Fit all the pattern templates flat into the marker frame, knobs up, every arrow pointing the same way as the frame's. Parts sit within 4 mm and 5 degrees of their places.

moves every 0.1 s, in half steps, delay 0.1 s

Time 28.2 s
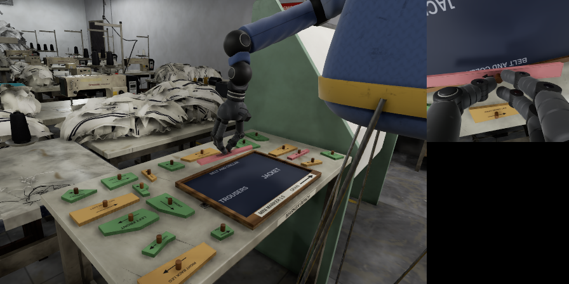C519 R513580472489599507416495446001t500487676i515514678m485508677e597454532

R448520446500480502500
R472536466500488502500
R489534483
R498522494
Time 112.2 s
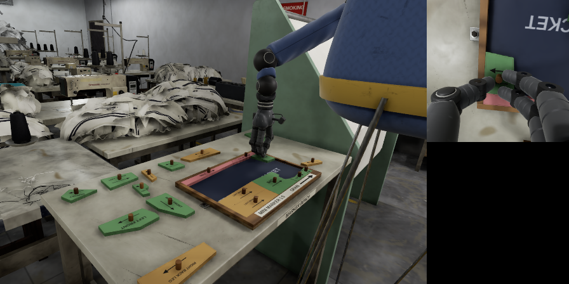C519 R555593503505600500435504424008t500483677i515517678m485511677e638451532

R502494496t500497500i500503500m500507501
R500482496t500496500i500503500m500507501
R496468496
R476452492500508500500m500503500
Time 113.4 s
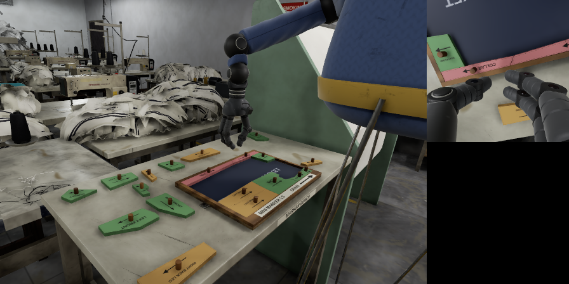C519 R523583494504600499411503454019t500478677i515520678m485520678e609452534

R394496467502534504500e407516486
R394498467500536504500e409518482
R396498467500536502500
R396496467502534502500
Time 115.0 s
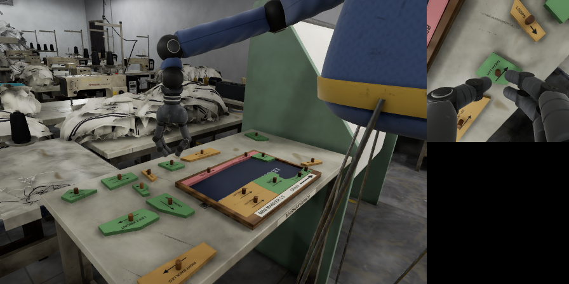C519 R466588477500600500401500517019t500478677i515520678m485520678e557463519

R500526496t500503500i500497500m500497500
R502522496t500503499i500498499m500499500
R502514498t500504499i500497499m500498499
Rt500500501i500499500m500499500
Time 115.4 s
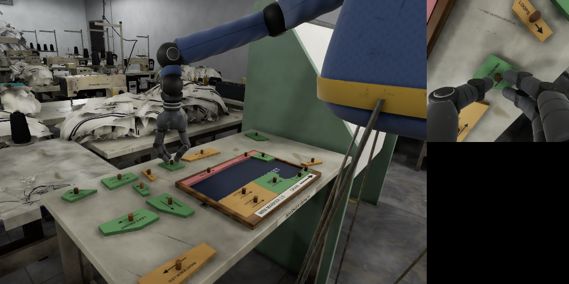C519 R466594477501600500401501517013t500482676i515517678m485518678e557467518

R500500498t500499501
Rt500502501i500498501m500497501
Rt500505500i500496501m500496501
Rt500506500i500495500m500495500
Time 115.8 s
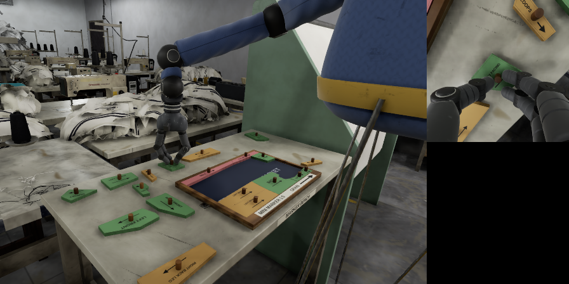C519 R466595478500600500401500517010t500484677i515515678m485516678e557468518

Rt500506500i500494500m500494500
Rt500500499i500499499m500494499
Rm500495500
Rt500505498i500495498m500499499
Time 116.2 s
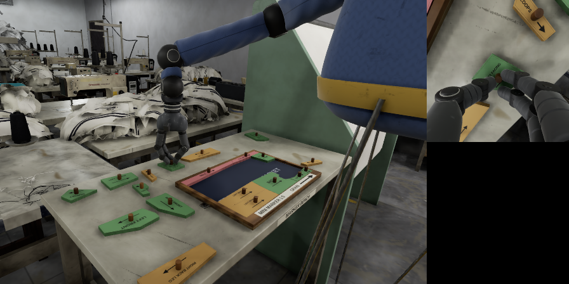C519 R466595478500600500401500517003t500486677i515514679m485509678e557468518

Rt500508498i500494498m500499499
R500496496m500500499
R500490496t500505498
R500484498
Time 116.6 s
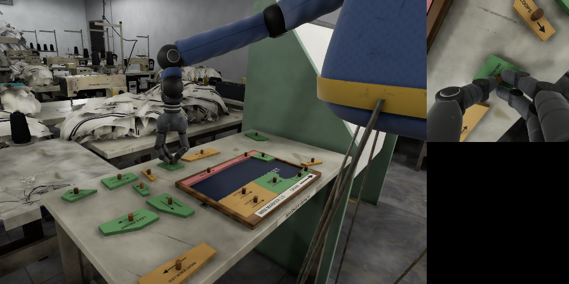C519 R466595477500600500401500517000t500488677i515514679m485508677e557468518

R500472498
R500462498
R500458498e500476506
R500464496e500476506
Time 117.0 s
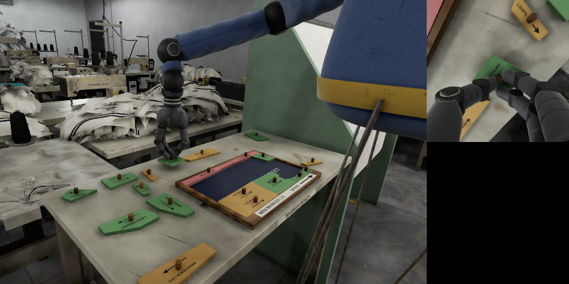C519 R466589478500600500401500517001t500488677i515514679m485508677e558465519

R500478496
hold
hold
hold
R504484498500496500500
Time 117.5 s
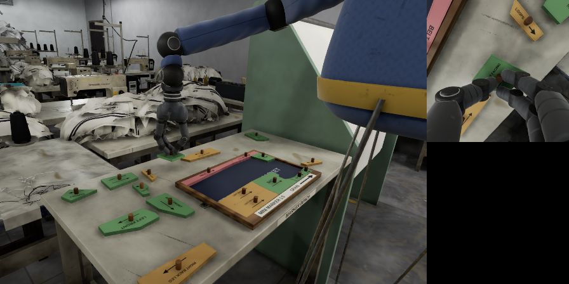C519 R466586478500600500401500517001t500488677i515514679m485508677e557462520

R510470499500490500500
R520470499500478500500
R528480502500468500500
R532488502500464500500
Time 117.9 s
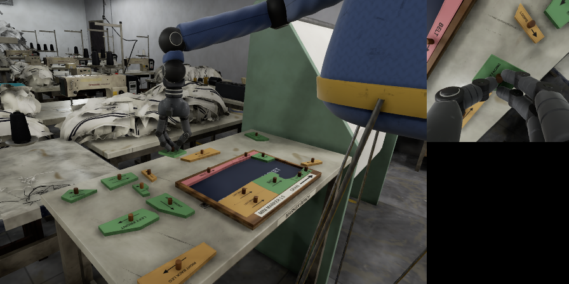C519 R468582478500600500400500509001t500488677i515514679m485508677e560459521

R534492504500462500500
R536498502500462500500
R534498502500462500500e523486512
R534498500500460500500
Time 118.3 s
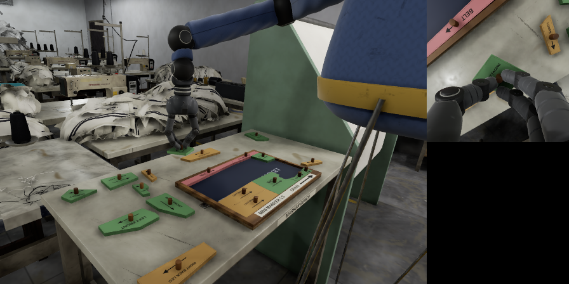C519 R476581479500600500402500481001t500488677i515514679m485508677e566456524

R534496502500460500500
R534496502500462498500
R532496504500462498500
R534498502500462500500
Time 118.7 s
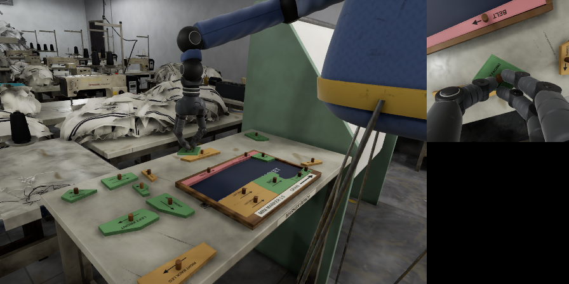C519 R483581480500600500412500453001t500488677i515514679m485508677e571453527

R534498502500462500500e527488510
R534498500500462500500e527488510
R534496502500462500500e527486510
R536498502500462500500
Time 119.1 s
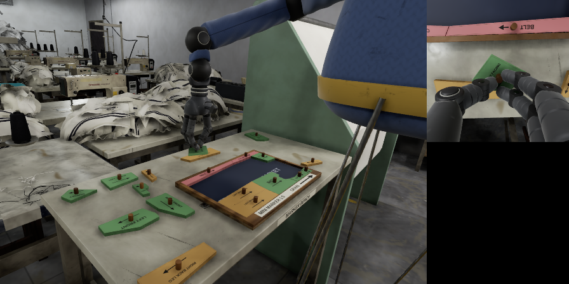C519 R490580481500600500429500430001t500488677i515514679m485508677e576451529

R532496502500460500500
R534498502500460498500
R534498502500462500500
R534498502500462500500
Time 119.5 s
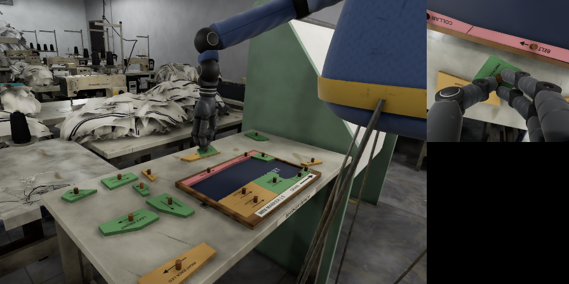C519 R497581482500600500453500412001t500488677i515514679m485508677e582449530

R536496502500462500500
R534496502502462500500e524486506
R534498502502462500500
R532496502500460500500
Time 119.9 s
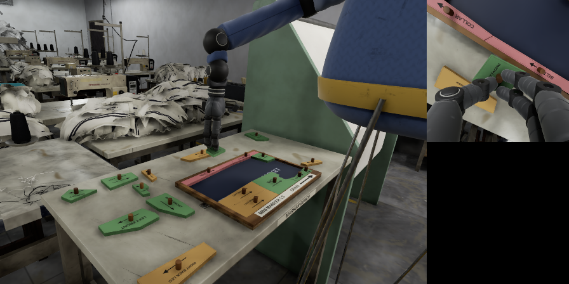C519 R505581483500600500480500402001t500488677i515514679m485508677e588446532

R534498502500460498500t500504499i500493497
R534498502500462500500
R534498502500462500500
R534496502500462500500e532486506
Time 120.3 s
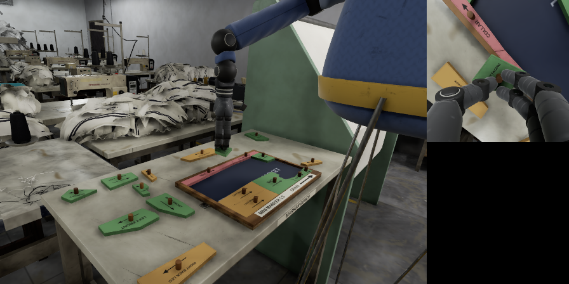C519 R512581484500600500509500400001t500488677i515514679m485508677e594445533

R534496502500462500500
R534496502500462500500
R534498502500462498500
R534498502500462498500
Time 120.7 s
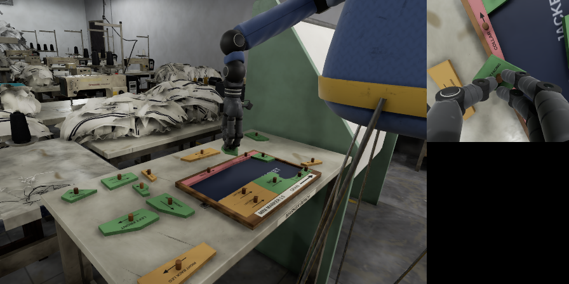C519 R519581485500600500537500407001t500488677i515514679m485508677e600442534

R534498500500460500500
R534496502500460500500
R534496502500462500500e534490502
R534498500500462500500e532490502
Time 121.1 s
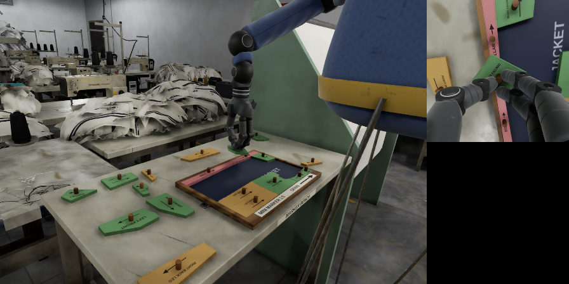C519 R527581486500600500563500422001t500488677i515514679m485508677e607441535

R534498502500462500500e536490502
R534496504500462500500
R532496502500462500500
R534498500500462500500
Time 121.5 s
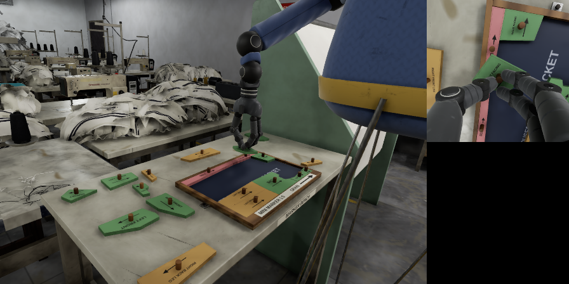C519 R534580488500600499582500443001t500488677i515514679m485508677e614439535

R534498502500462500500
R534500502502462500500
R532506502502464500500
R522522500500474500500e516504499
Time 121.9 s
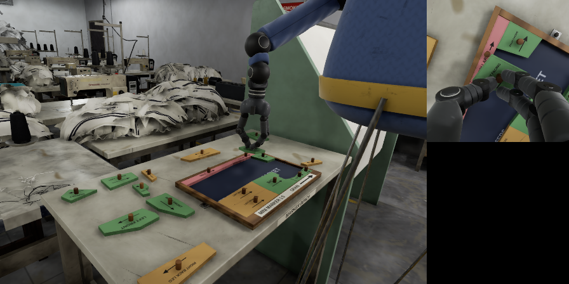C519 R541581488500600500595500469001t500488677i515514679m485508677e621438535

R512536499500486498500e502518500
R504534498500494498500e504526500
R502522498500498500500e512528497
R502508498e514512499
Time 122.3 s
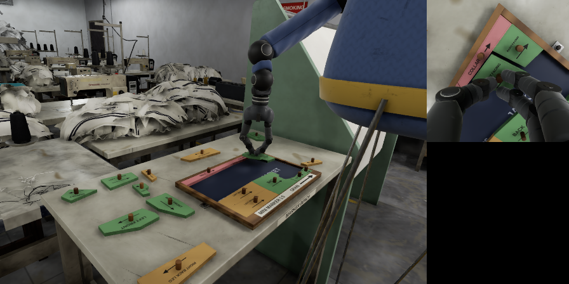C519 R545588489501600500598499482001t500488677i515514679m485508677e622442535

R502500496
hold
hold
R498500498
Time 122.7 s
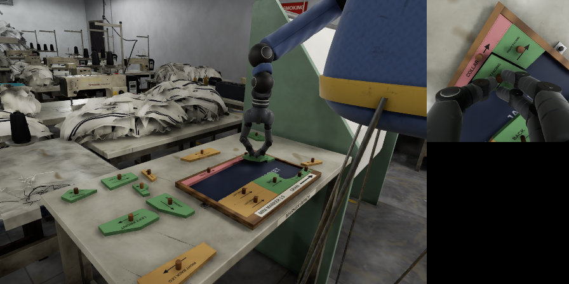C519 R545589489500600500598500482001t500488677i515514679m485508677e623443534

R500502500
R500504498
R500504498
R500506498
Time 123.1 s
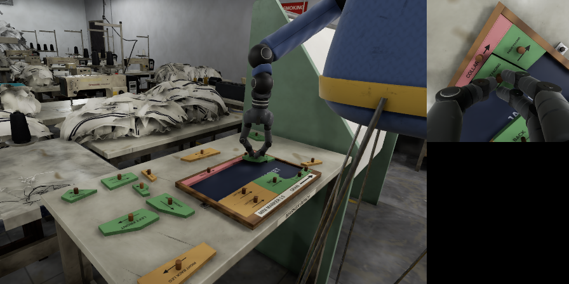C519 R545590489500600500598500482001t500488677i515514679m485508677e623444534

R500508498
R500508498
R500506502
R500504502
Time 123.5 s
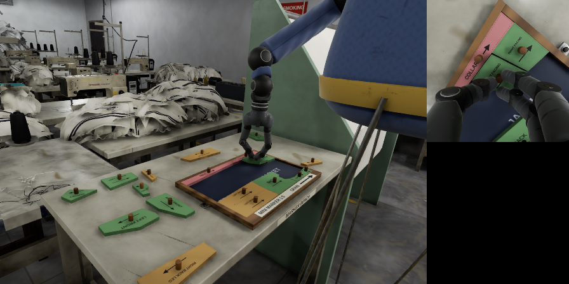C519 R545592489500600500598500482001t500488677i515514679m485508677e622445534

R502502498
hold
R500498498
hold
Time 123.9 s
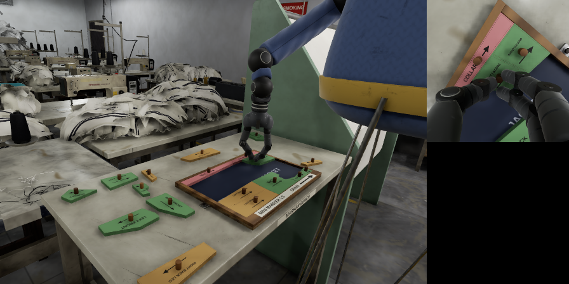C519 R545593490500600500598500482001t500488677i515514679m485508677e622445534

hold
Rt500503499i500494498
Rt500501500i500498500
Rt500499500i500501500m500501500
Rt500498500i500502500m500503500
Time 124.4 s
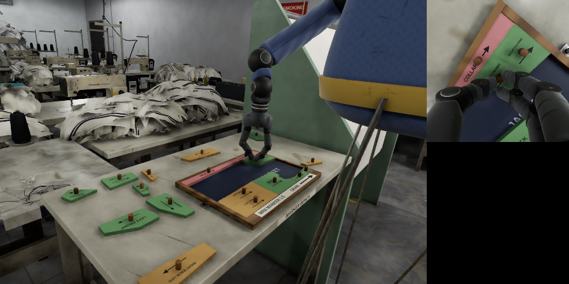C519 R545593490500600500598500482001t500488677i515515679m485508677e622445534

Rt500497499i500503499m500504500
Rt500496499i500504499m500505500
Rt500495500m500505501
Ri500499500m500505501
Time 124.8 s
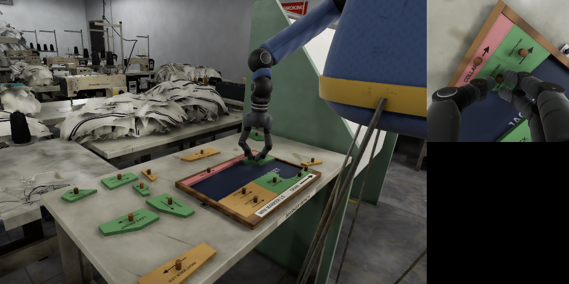C519 R545593490500600500598500482009t500484677i515518678m485512677e622445534

R500494496t500495500i500501500m500506501
R500484496i500502500m500506501
R500470500m500504500
R503454518
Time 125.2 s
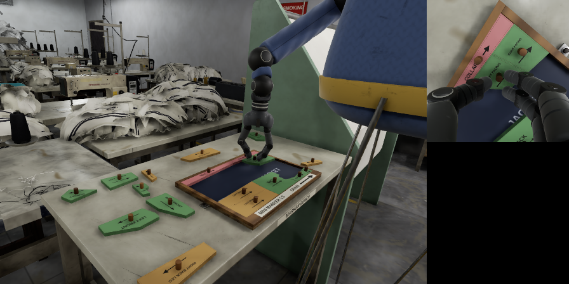C519 R545591490500600500598500482018t500479677i515520678m485519678e623445534

R507446541m500501500
R513460567
R518482587e552478496
R519494600e548482495
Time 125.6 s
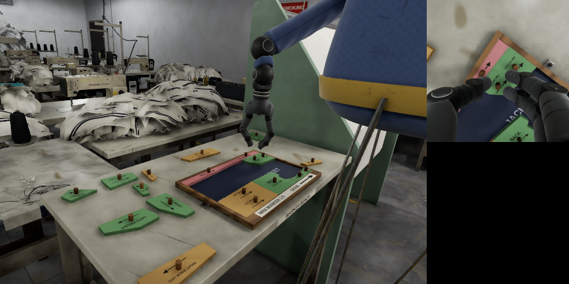C519 R547583501500600500598500482020t500478677i515521678m485520678e631439534

R517496601e540486495
R517496603
R517498601
R521498600
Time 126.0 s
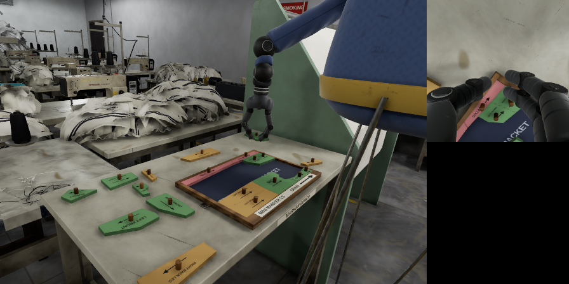C519 R551583524500600499598500482020t500478677i515521678m485520678e640436533

R519496600
R519496600e508494499
R519496602e500492500
R517496601
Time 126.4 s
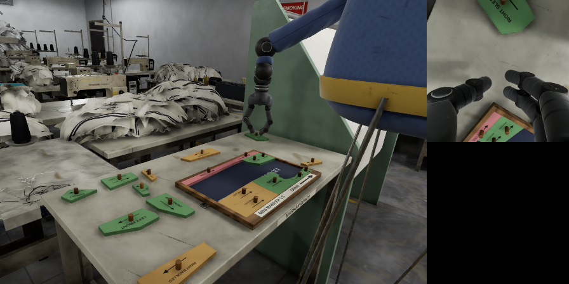C519 R555583546500600499598500482020t500478677i515521678m485520678e644435532

R517498599
R517508597
R516518589
R512520565
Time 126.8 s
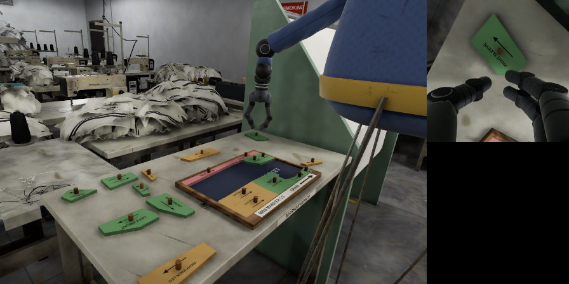C519 R559584568500600499598500482020t500478677i515521678m485520678e642435532

R508514535
R503506512
hold
R500496496
